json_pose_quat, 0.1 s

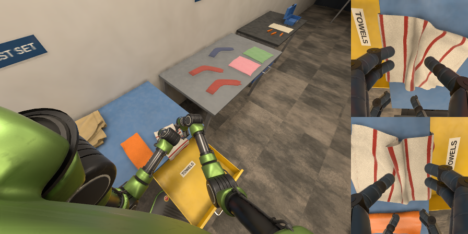R 520 142 890, -9 5 -99, -47 -88 0, 44, tips 0 -31 146, 12 30 147, -12 30 147. L 427 202 891, 9 -4 -99, 47 88 1, 44, tips 0 31 146, 12 -30 147, -12 -30 147. Base. Head 20 55. Camera 101 26 1713, 54 20 -82, 34 -94 0
{"right": {"position": [0.520, 0.142, 0.890], "rotation": [0.012, -0.969, 0.241, 0.050], "gripper": 0.044, "thumb": [0.000, -0.031, 0.146], "index": [0.012, 0.030, 0.147], "middle": [-0.012, 0.030, 0.147]}, "left": {"position": [0.427, 0.202, 0.891], "rotation": [0.050, 0.241, 0.969, -0.010], "gripper": 0.044, "thumb": [0.000, 0.031, 0.146], "index": [0.012, -0.030, 0.147], "middle": [-0.012, -0.030, 0.147]}, "base": [0.000, 0.000, 0.000], "head": [0.349, 0.959]}

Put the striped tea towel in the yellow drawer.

{"right": {"position": [0.518, 0.138, 0.890], "rotation": [0.023, -0.969, 0.240, 0.048]}, "left": {"position": [0.422, 0.199, 0.890], "rotation": [0.052, 0.241, 0.969, 0.002]}}
